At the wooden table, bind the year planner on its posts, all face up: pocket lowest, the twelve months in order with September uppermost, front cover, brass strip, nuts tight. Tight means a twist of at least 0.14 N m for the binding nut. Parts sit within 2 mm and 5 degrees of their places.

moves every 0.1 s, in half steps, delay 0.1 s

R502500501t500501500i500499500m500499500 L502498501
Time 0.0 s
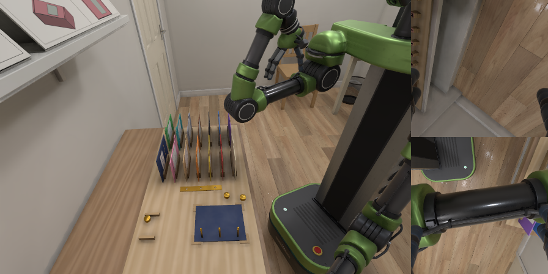C538 R569573445500600500407500464126t500425646i512574647m488574647e525598428 L551722275464588469585545528126t500575645i512426647m488426647e624675341

R505492491500502496500t500509500i500491500m500491500 L501494494498494504500
R511478474500504487500t500512500i500488500m500488500 L499486481498484508500
R520458445502508471500t500511499i500489499m500489499 L498474461496466516500
R531440417504512459500t500510499i500490499m500490499 L498462440495448522500
R537428391507516447500t500504500i500498500m500498500 L502452424494432528500
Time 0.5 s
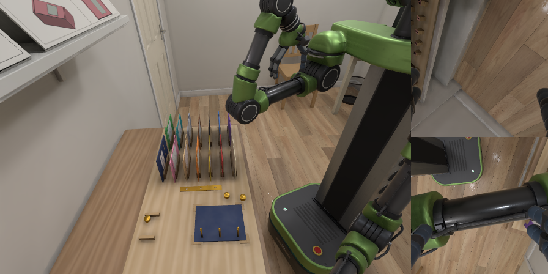C538 R571567438514599501406513468102t500439645i512559647m488559647e528597422 L551719270463584461576551540126t500575645i512426647m488426647e624674339

R541424375511518440500t500514501i500490501m500490501 L505444414494422533500
R542428361514518435500t500504501i500496501m500496501 L514440414496416534500
R542440352518516432500t500509501i500492501m500492501 L522440416499412536500
R538462346519516426500t500495499i500502499m500502499 L530440423502410535500
R539488342522514421500i500503499m500503499 L535444430506410535500
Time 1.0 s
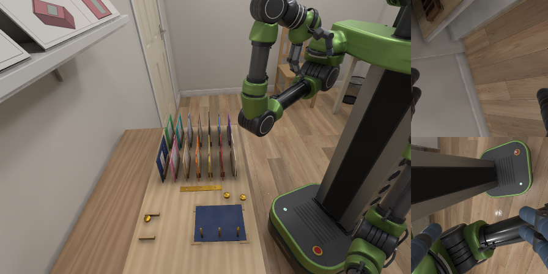C538 R580554412552585507417553481085t500449647i512552648m488552648e537601408 L553708253473576441532565569126t500575645i512426647m488426647e623672334

R535522344519516413500 L539446439512410533500
R531558351516518406500t500498500 L543450448514412533500
R528588370510524399500 L546450456519412533500
R525606393505532396500 L546452465522412532500
R518610419501544396500 L545454474527414530500
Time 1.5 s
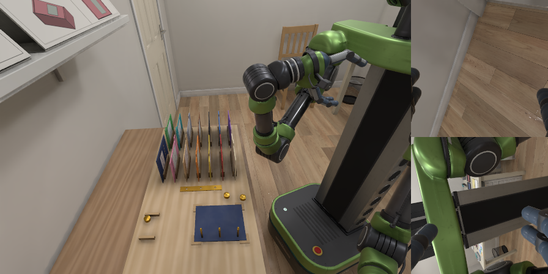C538 R588561380594533506467594498095t500443646i512555647m488555647e554631404 L562698240495578438467557575126t500575645i512426647m488426647e622670327

R509606439501556401500 L545456483532414530500
R498596453503566409500 L543456491536416530500
R484588462508576416500 L538454500539416530500
R470584464517582425500 L535452507541420529500
R456584463524588433500 L530448511546420529500
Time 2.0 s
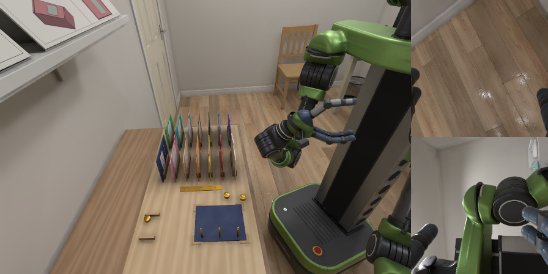C538 R587582366583463458539592497095t500443646i512555646m488555646e590675439 L572688238509593465414525544126t500575645i512426647m488426647e624666318

R446586465532588444500 L526446516547426527500
R440588468540584455500 L519446519546434524500
R445580475538570466500 L515454519540448519500
R455564483532554478500 L510464515531462514500
R472542489523534487500 L506476510519476510500
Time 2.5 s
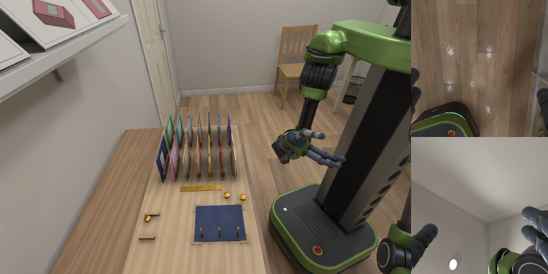C538 R574599358533461414562577488095t500443646i512555646m488555646e610681463 L576678242502600498400502505126t500575645i512426647m488426647e626662311

R484522496
hold
R499502502 L501496503500498500500
hold
hold
hold
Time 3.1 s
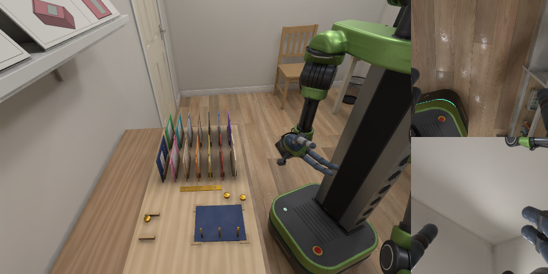C538 R572602357525465410563576488095t500443646i512555646m488555646e612681465 L576677243500600502400500499126t500575645i512426647m488426647e627662310

R501492503 L501492503
R501482503e500484500 L501484503e500484500
R501470503e500472500 L501470503e500470500
R503458504e501456503 L501458503e500456500
R503450504e500450500 L501448503e498450499
R503438504e497448496 L502438501e497444496
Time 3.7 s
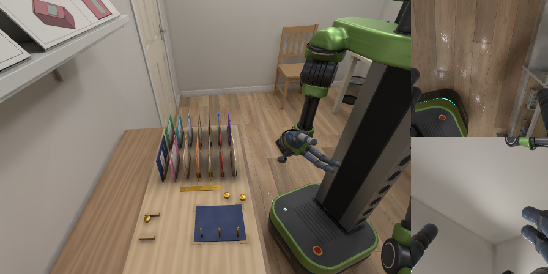C538 R572597357525465410563576488095t500443646i512555646m488555646e612675465 L576672243500600502400500499126t500575645i512426647m488426647e626656310

R501434503e497446494 L502434501e498442495
R501436503e496446495 L502434501e497442496
R501440503e499446497 L501438503e499444497
R501444503e500446500 L501442503e498444499
R501444503500502500500e500446500 L501442503e498444499
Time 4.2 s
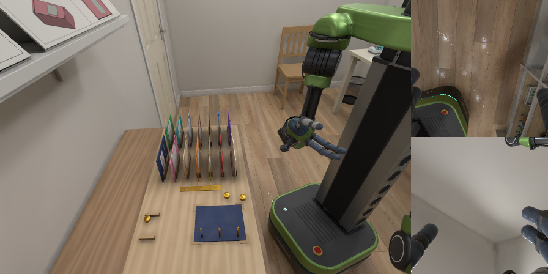C538 R572584357525465410563576488095t500443646i512555646m488555646e611663464 L576659243500600502400500499126t500575645i512426647m488426647e626644310

R501446503e500446500 L501446503e500446500
R501446503e500446500 L501444503e498446499
R503444504e498446499 L501444503e498446499
R503446504e498446499 L501444503e498446499
R503448504e500448500 L501446503e500446500
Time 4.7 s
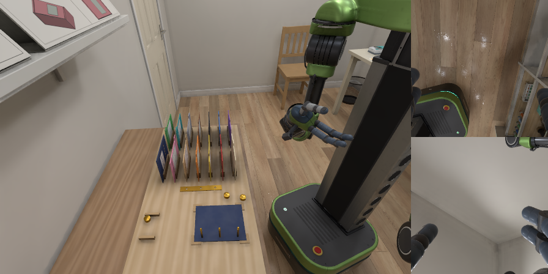C538 R572573357525465410563576488095t500443646i512555646m488555646e611652464 L576647243500600502400500499126t500575645i512426647m488426647e626633310

R501448503e498448499 L502446501e498446499
R501446503e497448496 L502446501e498446499
R501446503e499448497 L502448501e500448500
R501448503e498448499 L501448503e500448500
R501448503e500448500 L501448503e500448500
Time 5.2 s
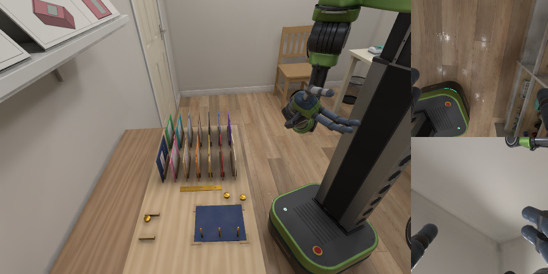C538 R572563357525465410563576488095t500443646i512555646m488555646e611643464 L576638243500600502400500499126t500575645i512426647m488426647e626624310

R501448503e500448500 L501446503e498446499
R503444504e498446499 L501444503e498446499
R503446504e498446499 L501444503e498446499
R503446504e500448500 L501444503e498446499
R501450503e500448500 L501448503e500448500
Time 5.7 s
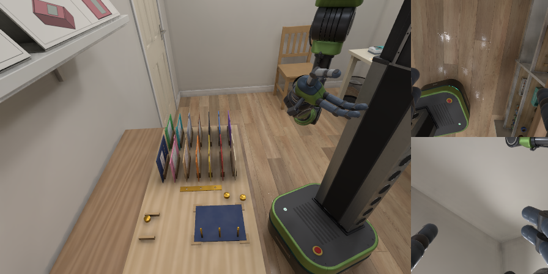C538 R572552357525465410563576488095t500443646i512555646m488555646e611632464 L576627243500600502400500499126t500575645i512426647m488426647e626613310

R501458503e503448504 L501456503e501450503
R501468503e504456505 L501466503e501460503
R501480503e503472504 Le501474503
hold
hold
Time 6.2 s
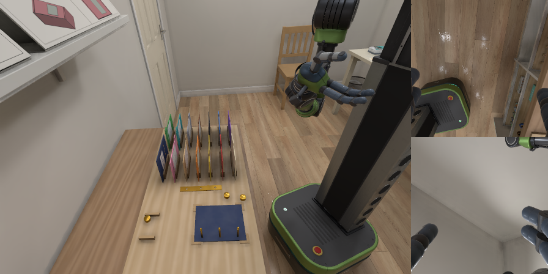C538 R572544357525465410563576488095t500443646i512555646m488555646e612622465 L576618243500600502400500499126t500575645i512426647m488426647e626604310

hold
hold
R502498501500502500500
R497502496503506499500
R493508487508512498500
R489514478515518497500
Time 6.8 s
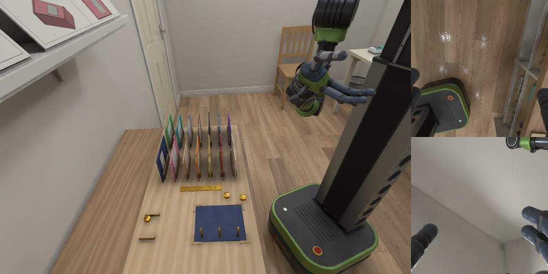C538 R572544356523466409563576487095t500443646i512555646m488555646e612622465 L576618243500600502400500499126t500575645i512426647m488426647e627603311

R486522470521526495500
R482530466528532494500
R480542465532538494500
R480552469541542495500
R483564477548544496500
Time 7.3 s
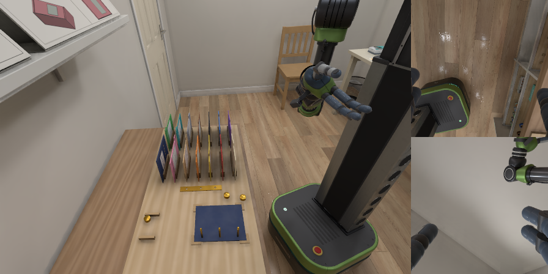C538 R567550349502483402563576488095t500443646i512555646m488555646e612622465 L576618243500600502400500499126t500575645i512426647m488426647e627603311

R486576488555546495500
R482590504561548496500
R473602526567552497500
R460610554572556497500
R456610579575558499500
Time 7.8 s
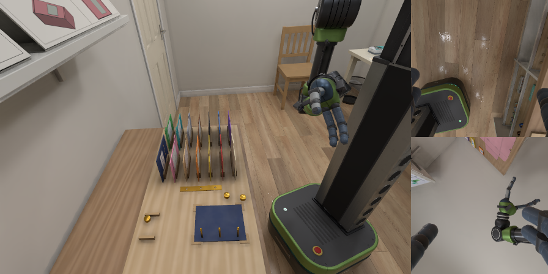C538 R561569348467524409563578498095t500443646i512555646m488555646e612622465 L576618243500600502400500499126t500575645i512426647m488426647e627603311

R460604597574558496500
R472594609573554495500
R485582614567550493500
R496568614563544493500
R502556607555540491500
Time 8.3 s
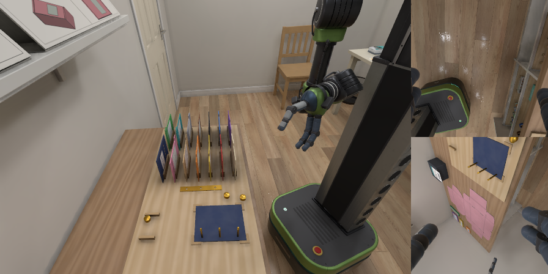C538 R554591370440563451567574512095t500443646i512555646m488555646e612622467 L576618243500600502400500499126t500575645i512426647m488426647e627603311

R504544599548536491500
R502534587538532493500
R502524569530526495500
R502514548520518497500
hold
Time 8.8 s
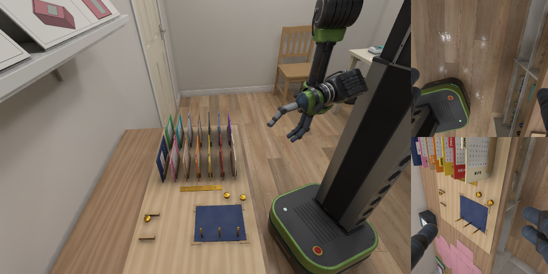C538 R554600389436575486573566517095t500443646i512555646m488555646e612622468 L576618243500600502400500499126t500575645i512426647m488426647e627603311

R501502512
hold
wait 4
R502498505
hold
hold
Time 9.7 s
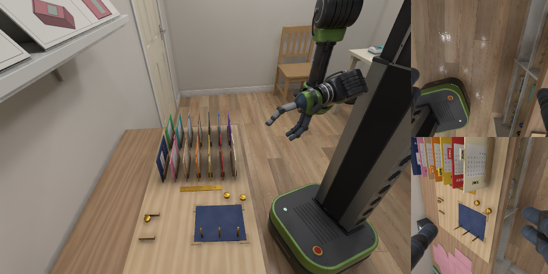C538 R554600391436576491574565517095t500443646i512555646m488555646e612622467 L576618243500600502400500499126t500575645i512426647m488426647e627603311

hold
hold
B501498497
B505489485
L500496504 B511477469
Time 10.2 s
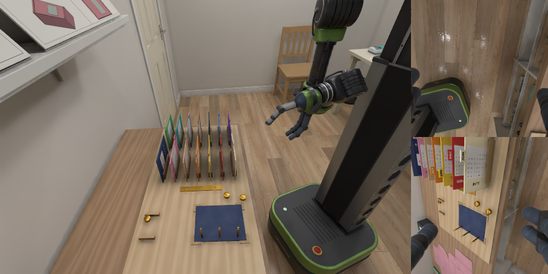C538 R554600392436576491574565516095t500443646i512555646m488555646e612622468 L574618244499600502400499500126t500575645i512426647m488426647e626603311

B517465454
B521456442
B522451435
B522451434
B520455439
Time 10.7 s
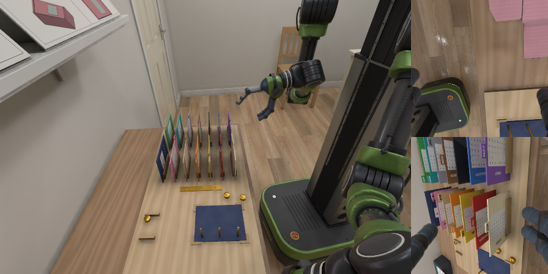C538 R531601436436576506577564499095t500443646i512555646m488555646e606622496 L517618286500600502403500523126t500575645i512426647m488426647e583603340

B517462448
B513472461
B508484478
hold
hold
